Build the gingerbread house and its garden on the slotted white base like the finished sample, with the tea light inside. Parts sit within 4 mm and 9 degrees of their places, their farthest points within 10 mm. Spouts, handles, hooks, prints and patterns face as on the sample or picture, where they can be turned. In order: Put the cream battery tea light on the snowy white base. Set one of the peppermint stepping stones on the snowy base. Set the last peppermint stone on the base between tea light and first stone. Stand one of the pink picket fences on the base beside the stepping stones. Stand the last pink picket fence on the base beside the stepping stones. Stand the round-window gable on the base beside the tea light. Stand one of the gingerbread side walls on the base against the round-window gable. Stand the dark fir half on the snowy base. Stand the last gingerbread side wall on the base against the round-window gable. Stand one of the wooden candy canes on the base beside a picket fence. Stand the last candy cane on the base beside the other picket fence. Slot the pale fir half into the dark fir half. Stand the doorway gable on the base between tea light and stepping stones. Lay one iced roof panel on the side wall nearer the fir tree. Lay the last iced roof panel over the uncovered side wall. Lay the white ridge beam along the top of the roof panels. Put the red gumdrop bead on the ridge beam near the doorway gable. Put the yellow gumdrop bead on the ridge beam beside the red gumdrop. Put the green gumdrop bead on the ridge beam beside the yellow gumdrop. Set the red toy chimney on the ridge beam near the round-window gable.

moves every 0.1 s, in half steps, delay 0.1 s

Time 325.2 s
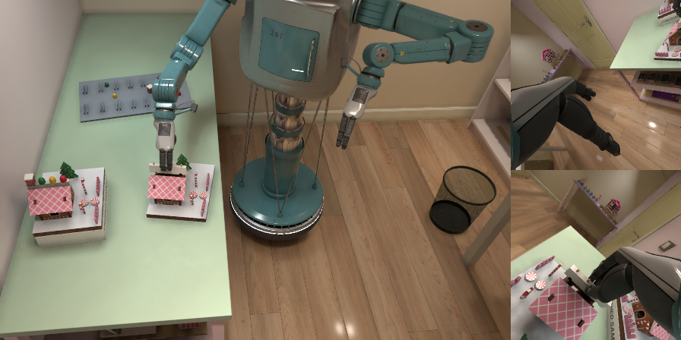C546 R448755487497599484503484401006t515534624i521556625m505555625e452722589 L577715491500600500539500592096t515512623i521394624m504394625e658663532

R500512500
R500510500
R500508500
R500506500
R500504500
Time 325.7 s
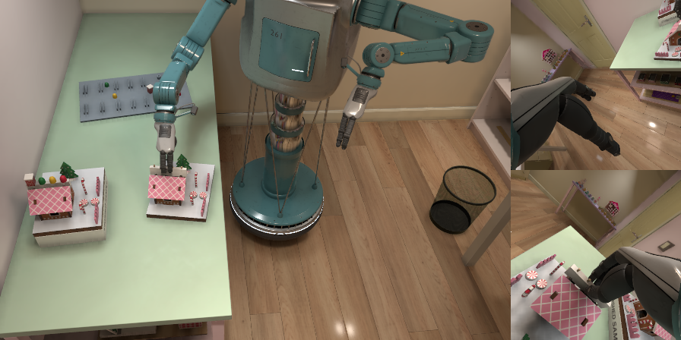C546 R448758487497598482503482402006t515534624i521556625m504555626e452723591 L577715491500600500539500592096t515512623i521394624m504394625e658663532

R499504502
R500502504
R501500503502502501500
R501502498508502501500
R500502496513500499500
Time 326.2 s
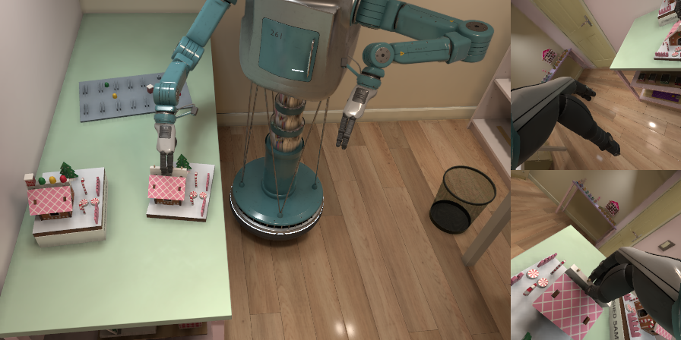C546 R448758488497598482502482402006t515534624i521556625m504555626e453724591 L577715491500600500539500592096t515512623i521394624m504394625e658663532

R498502493518500498500
R498504493520500499500
R500504494517500500500
R500502496511500500500
R501500498
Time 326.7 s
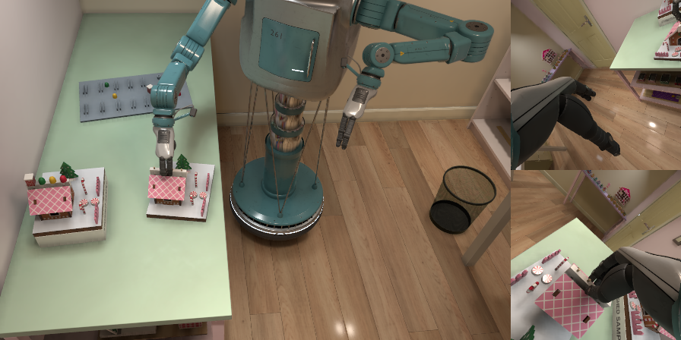C546 R448759487498600497502497400006t515534624i521556625m504555626e454718583 L577715491500600500539500592096t515512623i521394624m504394625e658663532

hold
hold
hold
R500502500499498502500
R499504502
